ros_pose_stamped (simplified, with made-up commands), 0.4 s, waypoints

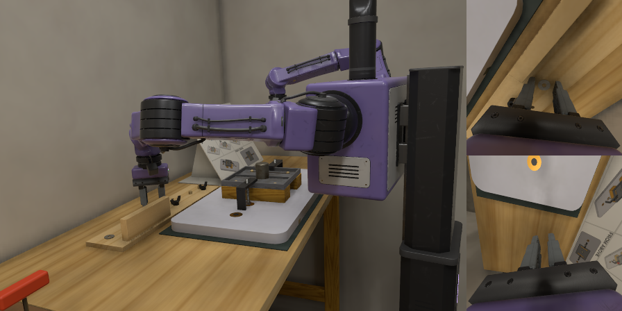R 460 -380 145, 0 1 -100, 85 52 0, 18. L 568 212 22, 0 0 -100, 78 63 0, 38. Base. Camera -186 945 363, 54 -82 -20, -84 -54 -6
right_pose: {position: {x: 0.4603, y: -0.3805, z: 0.1449}, orientation: {x: -0.490, y: -0.872, z: -0.003, w: 0.003}}
right_gripper: {position: 0.0183}
left_pose: {position: {x: 0.5677, y: 0.2116, z: 0.0218}, orientation: {x: -0.430, y: -0.903, z: -0.001, w: 0.001}}
left_gripper: {position: 0.0378}
base: {forward: 0.0000, left: 0.0000, turn_left: 0.000}

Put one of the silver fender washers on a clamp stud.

right_pose: {position: {x: 0.4599, y: -0.3796, z: 0.1448}, orientation: {x: -0.490, y: -0.872, z: -0.003, w: 0.003}}
left_pose: {position: {x: 0.5675, y: 0.2111, z: 0.0195}, orientation: {x: -0.437, y: -0.899, z: 0.001, w: 0.000}}
left_gripper: {position: 0.0000}
base: {forward: 0.0000, left: 0.0000, turn_left: -0.001}
